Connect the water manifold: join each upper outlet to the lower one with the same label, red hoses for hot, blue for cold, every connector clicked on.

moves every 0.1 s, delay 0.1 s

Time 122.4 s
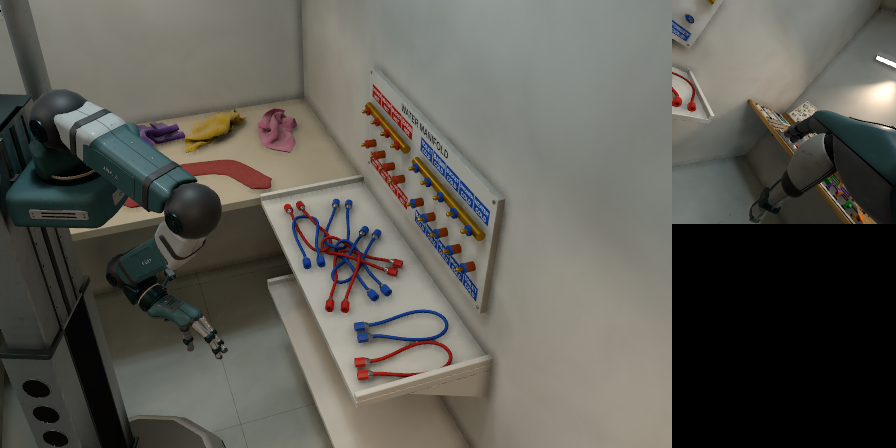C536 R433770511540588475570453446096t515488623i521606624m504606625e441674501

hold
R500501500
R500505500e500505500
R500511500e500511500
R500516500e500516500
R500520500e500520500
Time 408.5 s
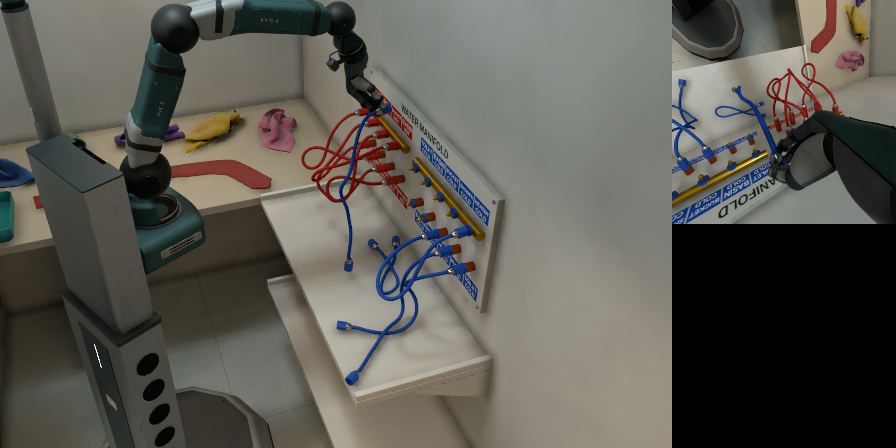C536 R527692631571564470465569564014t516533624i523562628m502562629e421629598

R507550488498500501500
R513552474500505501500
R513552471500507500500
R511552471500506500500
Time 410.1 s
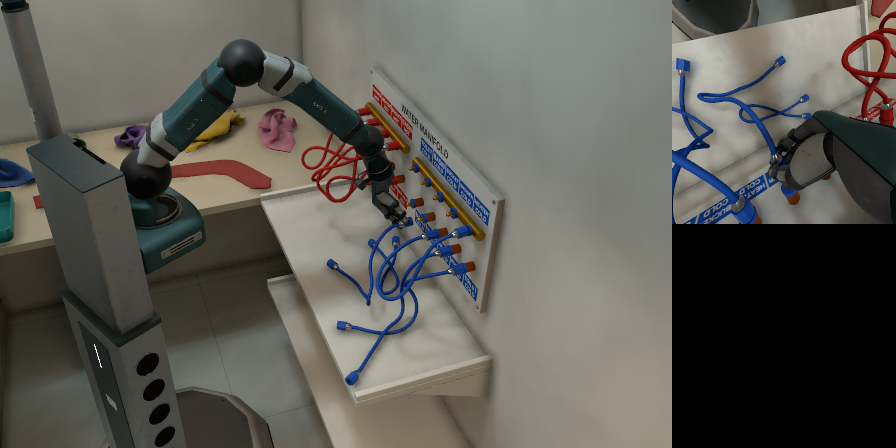C536 R544758610565564460470570565014t515533624i523562628m502562629e453649600

hold
hold
R505499501498497504500
R510499502497495508500
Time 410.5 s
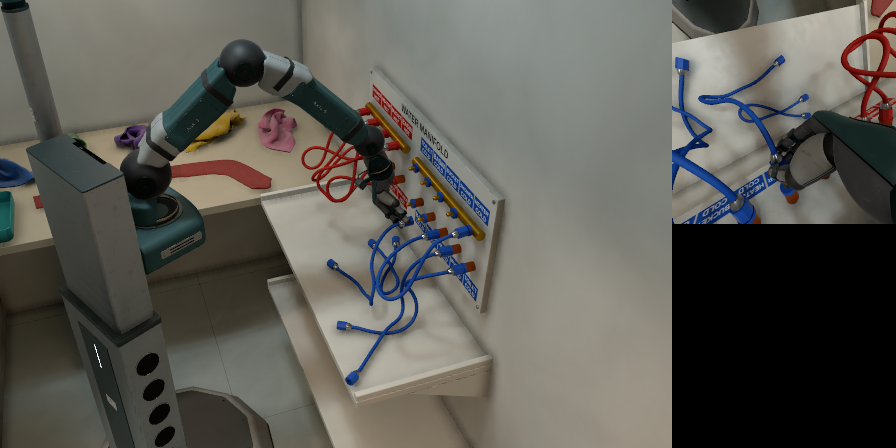C536 R544758610565564460471570565014t515533624i523562628m502562629e453649600

R513500502497496507500
R512500503
R510499503500499501500
R509499503499498501500
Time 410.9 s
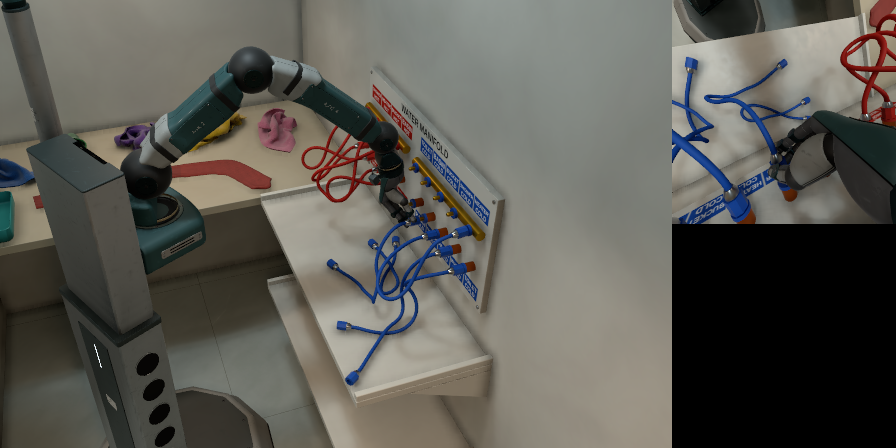C536 R549758611562568461461569561014t515533624i523562628m502562629e458654601

R511498502498496503500
R513498502498494505500
R514498502498494505500
R516498503498495503500
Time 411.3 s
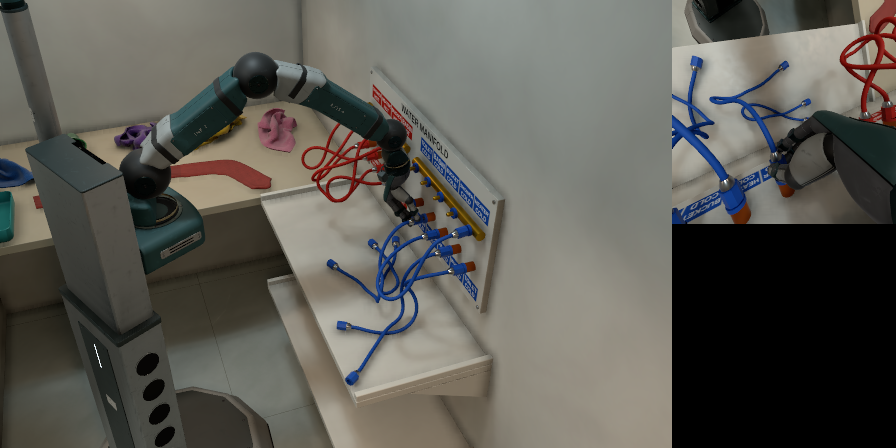C536 R551758612560571463455569557013t518535623i523562628m502563629e461657602

hold
Rt497523490
Rt495524490
Rt493524489
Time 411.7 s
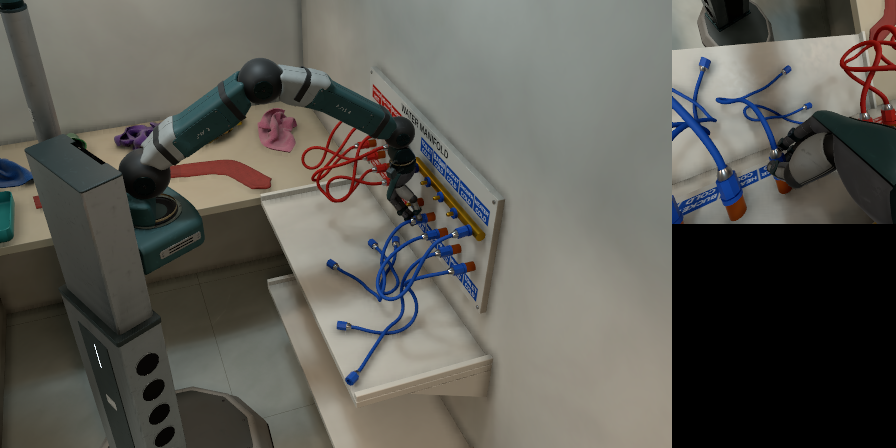C536 R553758612559573464449568553013t520536623i523565629m502563629e463660602

Rt492525489
Rt490525489
Rt489525488
R510500502
hold
R509500502
R505501501501503496500
R500502500502505494500
R496502499502505493500
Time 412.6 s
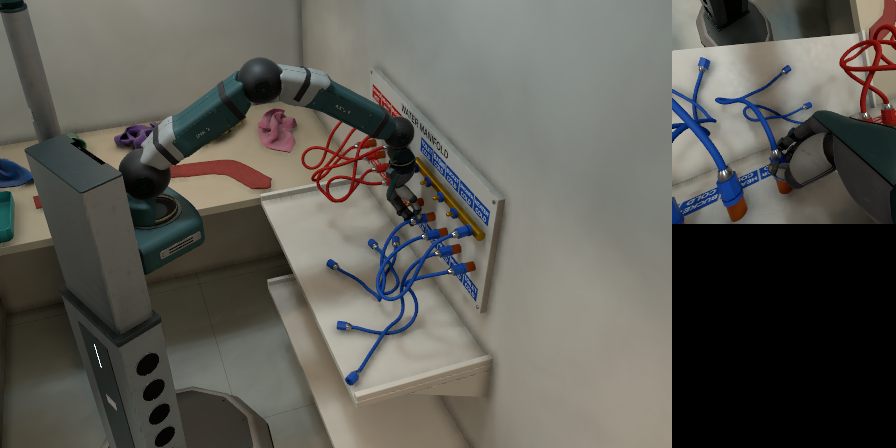C536 R553758612559572463451568555014t517536623i523566629m502563630e462659602

R494501499502504495500
R495501499501503497500t502525489
Rt506526489
Rt507526489
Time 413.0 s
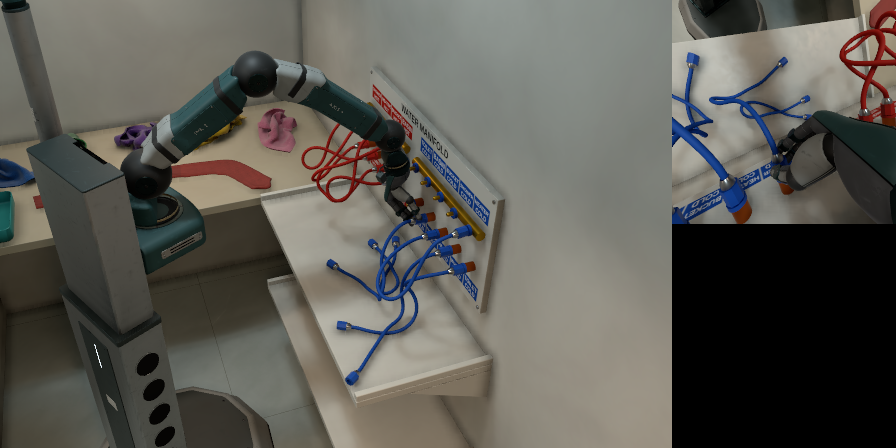C536 R552758612562569462460569560014t513534623i522561628m501563630e459655601

Rt507526489
R497500498t505520493i499489497m502487495
Rt501507498i499496499m501496499
Rt499499500i500501500m500501500
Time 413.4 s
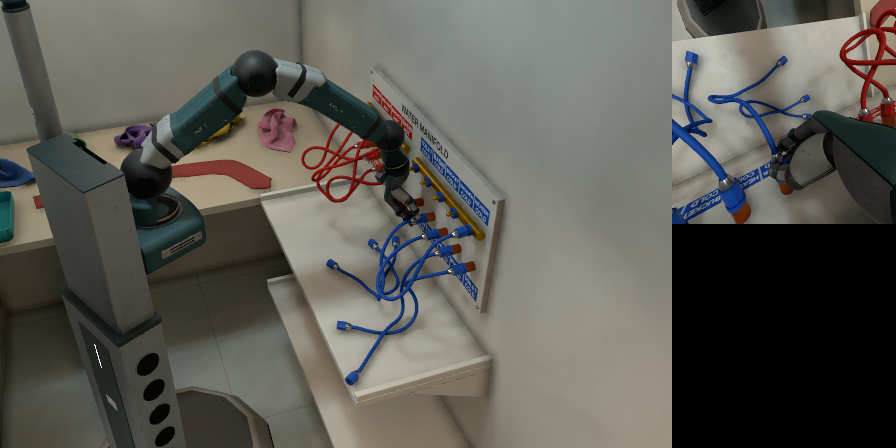C536 R552758612562568462460570559015t516533624i523562628m501563630e459655601

Rt499497500i500502500m500503500
Rt500495500i500504499m500505499
Rt501489500i499513498m501511496
Rt501491500i499507497m502506496
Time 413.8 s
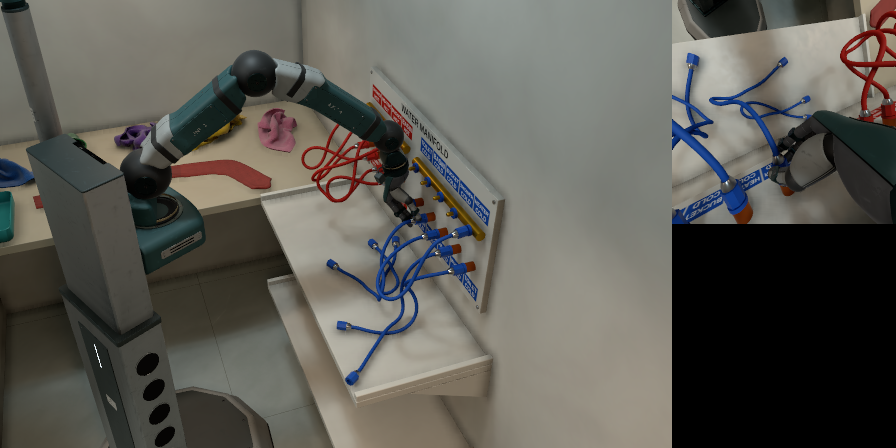C536 R551758611562569462460569560021t514530624i523565628m501566630e459655601

R500500501t500498500i499502498m502501497
Ri499497499m502497499
Ri500497500m501497499
R498499501i500498500
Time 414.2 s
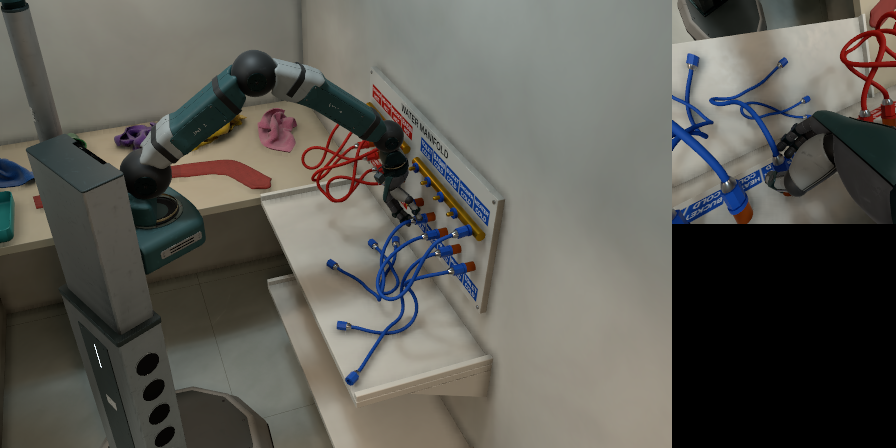C536 R551758611562569462460569560031t515524624i521570625m504570626e459655601

R489493503500501501500m500498500
R478488505501504502500m500499500
R472491503503515504500
R473499499505527507500
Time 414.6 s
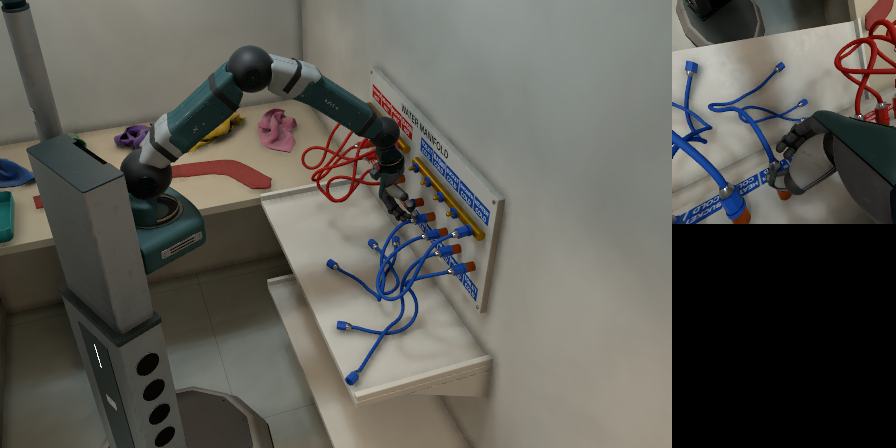C536 R545755613559570460461568562029t515525624i521569625m504569625e454650601

R480507496505533509500
R486512494504535509500
R489515493503536509500
R489515492503537508500
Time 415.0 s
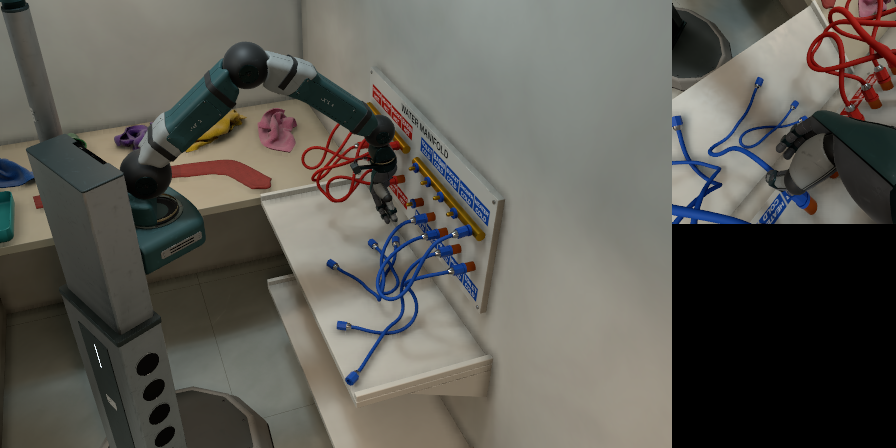C536 R536758611531578446484561578029t515525624i521569625m504568625e455651601

R490515492502537507500
R489515491501537507500
R489515492500536507500
R488515493499536507500
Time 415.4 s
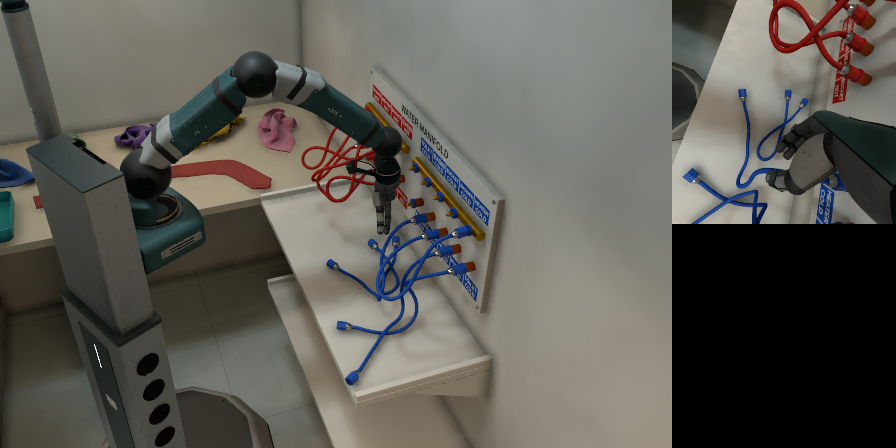C536 R530764607491581442520559578029t515525624i521569625m504568625e460656600

R485513496498536508500
R483511500497537507500
R479509506496536507500
R475507510495536508500
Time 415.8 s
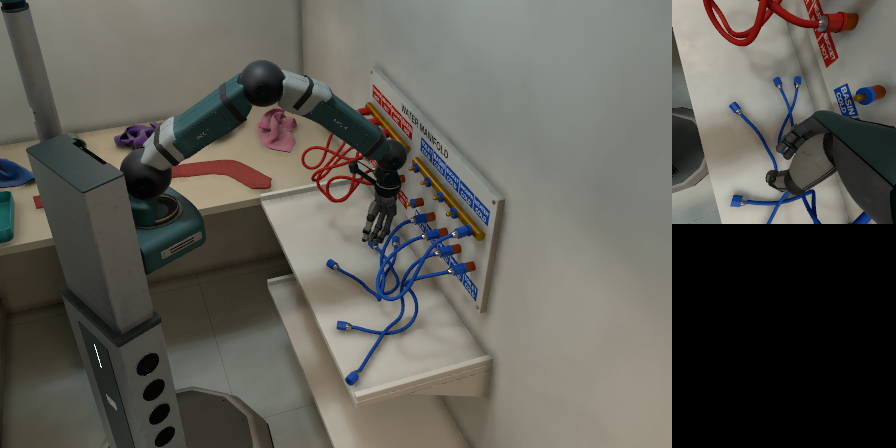C536 R523770606454577455551564558029t515525624i521569625m504568625e463660599

R472506512494536508500
R471506513492536508500
R471506514491535507500
R471506514490535507500
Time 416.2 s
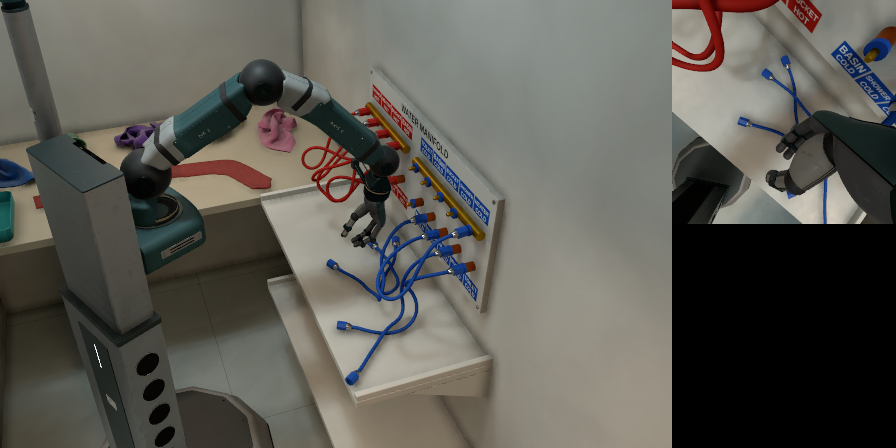C536 R510772611429567480564574521029t515525624i521569625m504568625e463660600

R469505513488535507500
R469505514487534507500
R470506514485534506500
R473507513484533506500
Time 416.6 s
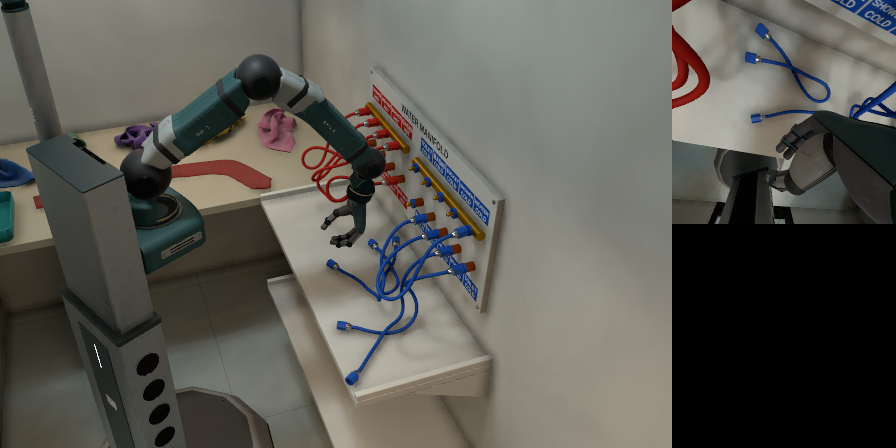C536 R497774618419559509555580476029t515525624i521569625m504568625e461658603

R480509511483533505500
R489512508482533504500
R500515506482532503500
R507517504481532503500
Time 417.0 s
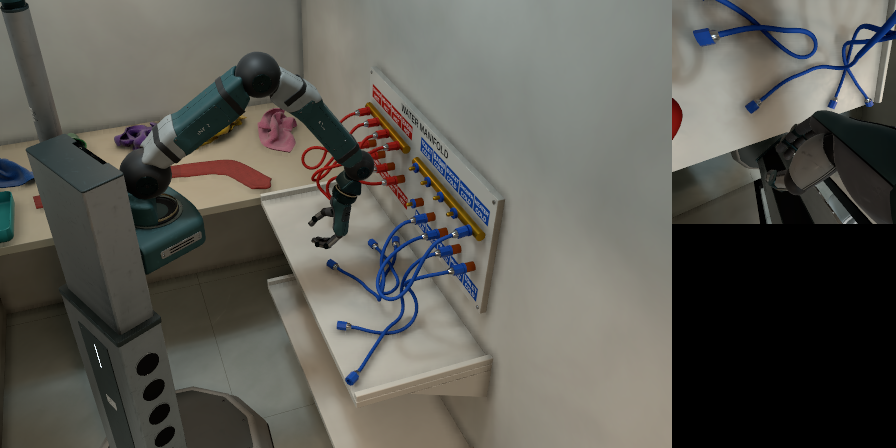C536 R488778624426558533528572437029t515525624i521569625m504568625e461659606

R510518503480531503500
R511519504479531502500
R511519505478530502500
R510518505477529501500
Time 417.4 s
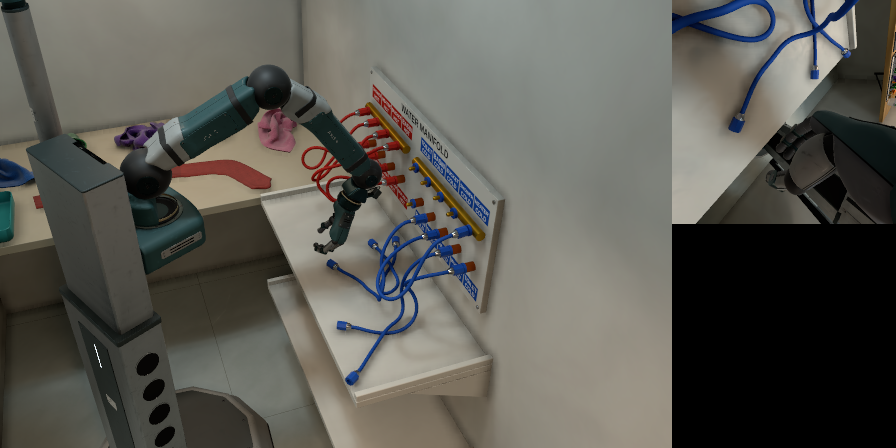C536 R493787626444569546486546413029t515525624i521569625m504568625e467671610

R511518505476528501500
R511518506475527500500
R511518506475525500500
R510516506476523499500
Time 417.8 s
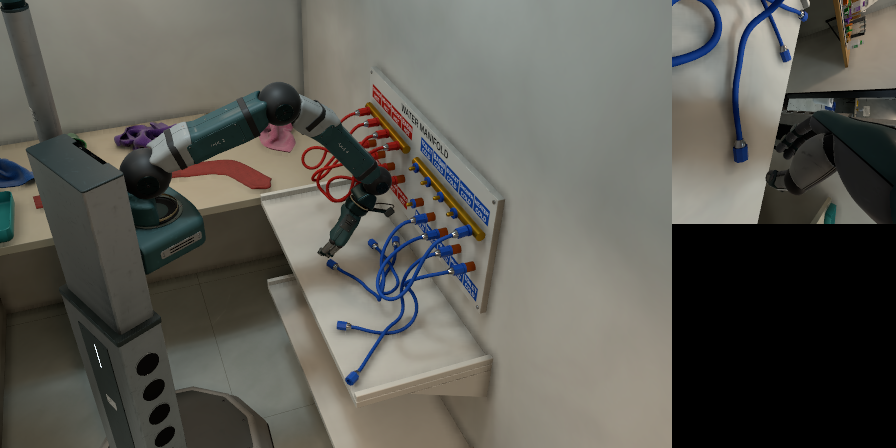C536 R498794628458582540454519413029t515525624i521569625m504568625e471681613

R508513504481518499500
R506509502487512499500
R503505501493506499500
hold
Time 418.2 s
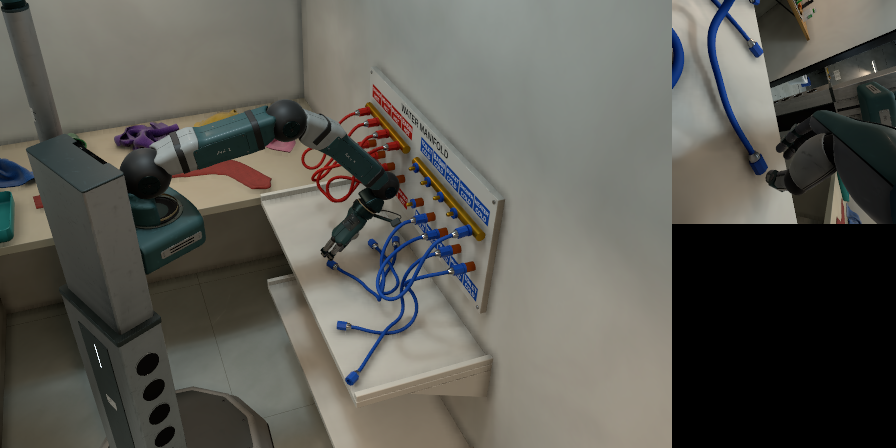C536 R502800629468591525433496426029t515525624i521569625m504568625e473693617

hold
hold
R499513498
R497525497
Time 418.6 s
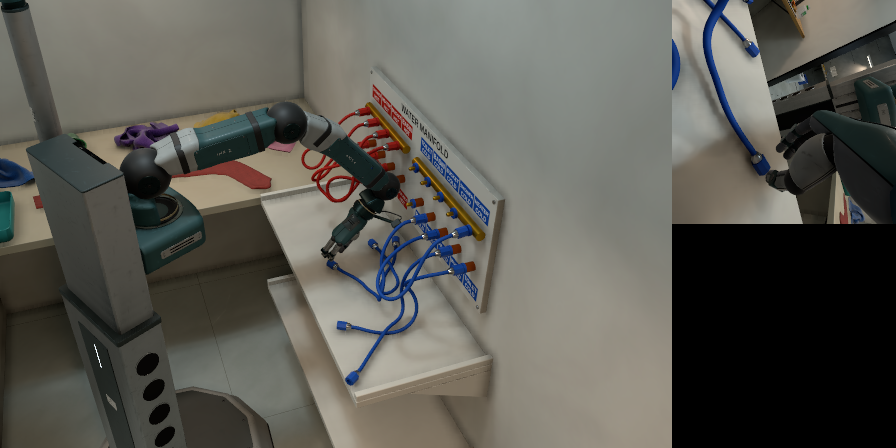C536 R502801630469592523431495428029t515525624i521569625m504568625e473693617

R497526497500500500500
R499517499
R499509499
hold
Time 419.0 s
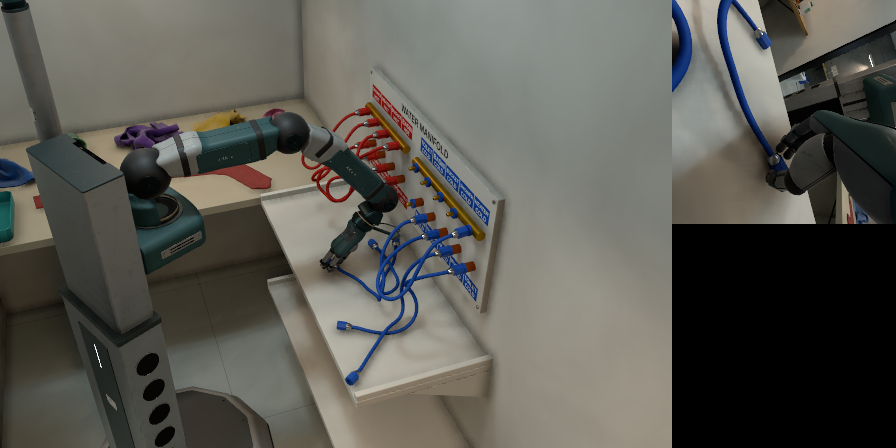C536 R501810629469592524431495428029t515525624i521569625m504568625e474700617

R500500500
hold
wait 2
Rt500512500i500489500m500489500
hold
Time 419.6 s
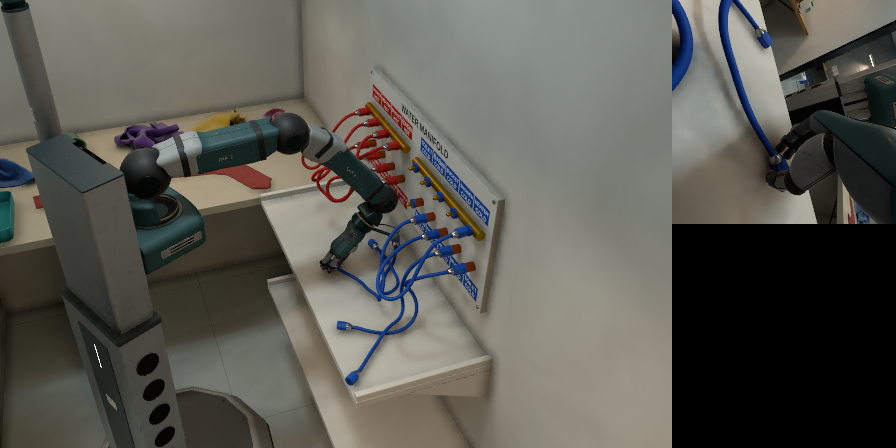C536 R501810629469592524431495428028t515525624i521568625m504568625e474700617

Ri500490500
Rt501512499i499489498m500490498
Rt501518497i499485497m501485496
Rt502525495i499484496m501484496
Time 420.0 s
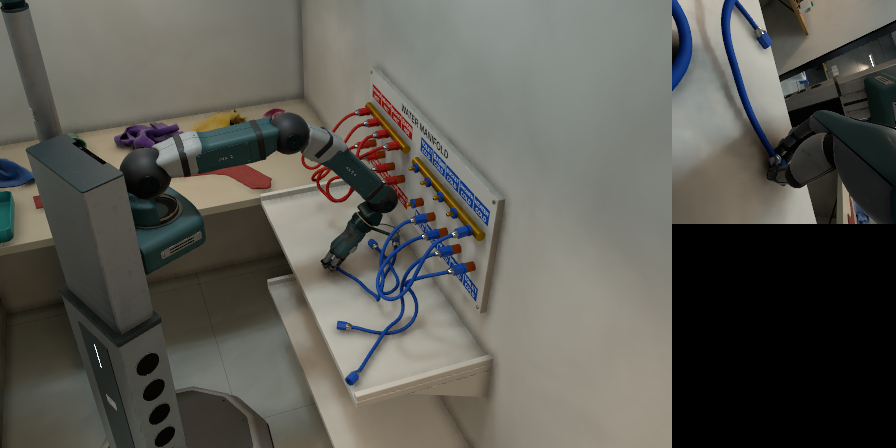C536 R501810629469592524431495428017t515529626i521561627m504561627e474700617

Rt503531490i499486496m501486495
Rt502533489
Rt501531490m501486494
hold
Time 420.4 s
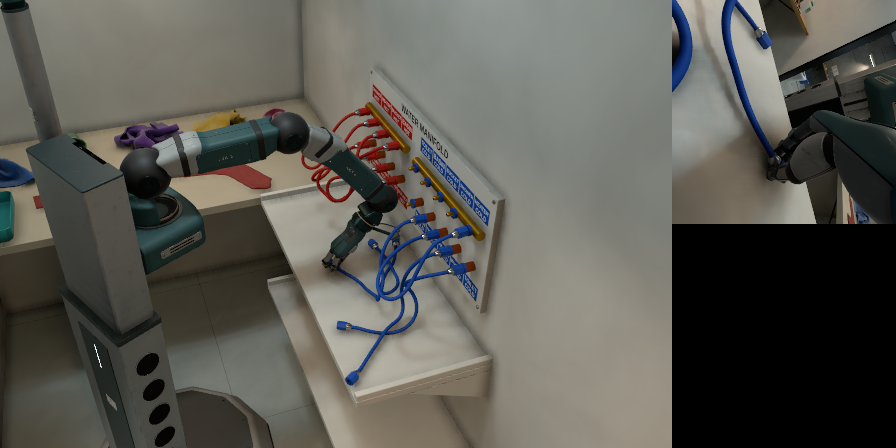C536 R501810629469592524431495428015t515530627i521560627m504560628e474700617

hold
R500490500501499500500
R501479500502498500500
R502471498508493500500
